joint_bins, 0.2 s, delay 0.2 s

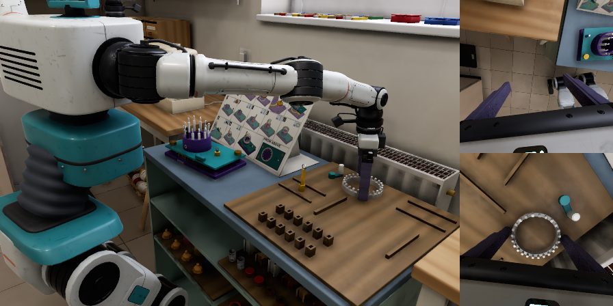R joints 85 43 -110 35 -76 72 -119, 576 -527 745, 3 -7 -100, 94 34 0, 128. L joints -22 128 32 108 125 -84 34, 399 324 1007, 0 0 -100, 0 -100 0, 128. Torso joints 284. Base. Camera -358 -750 1236, 73 55 -41, 61 -79 1

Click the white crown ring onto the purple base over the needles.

128 128 128 128 128 128 128 191 128 128 128 128 128 128 128 255 128 128 128 128
